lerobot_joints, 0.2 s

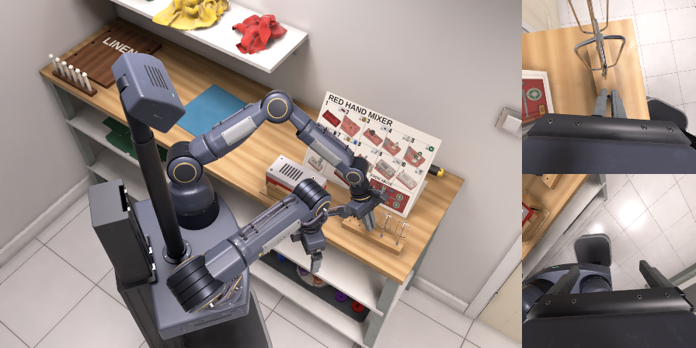R joints -41 -13 -21 108 -23 92 23, 296 -242 346, 0 0 -100, -1 -100 0, 110. L joints -8 66 20 70 -30 37 -32, 598 -74 55, 17 -40 -90, -92 -39 0, 8. Torso joints 576. Base. Camera 17 -838 1484, 17 60 -79, 95 -30 -2
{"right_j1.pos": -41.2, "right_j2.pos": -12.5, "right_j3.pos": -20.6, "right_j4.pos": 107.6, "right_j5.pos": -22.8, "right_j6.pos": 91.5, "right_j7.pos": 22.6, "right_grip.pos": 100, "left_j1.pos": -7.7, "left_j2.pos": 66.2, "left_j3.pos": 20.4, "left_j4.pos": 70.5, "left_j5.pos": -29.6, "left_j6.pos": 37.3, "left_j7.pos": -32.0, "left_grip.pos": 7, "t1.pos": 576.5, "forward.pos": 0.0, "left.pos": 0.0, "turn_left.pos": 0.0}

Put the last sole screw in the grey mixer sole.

{"right_j1.pos": -41.2, "right_j2.pos": -12.6, "right_j3.pos": -20.5, "right_j4.pos": 107.6, "right_j5.pos": -22.8, "right_j6.pos": 91.5, "right_j7.pos": 22.7, "right_grip.pos": 100, "left_j1.pos": -7.6, "left_j2.pos": 61.7, "left_j3.pos": 21.2, "left_j4.pos": 72.9, "left_j5.pos": -28.6, "left_j6.pos": 39.4, "left_j7.pos": -31.5, "left_grip.pos": 0, "t1.pos": 576.5, "forward.pos": 0.0, "left.pos": 0.0, "turn_left.pos": 0.0}
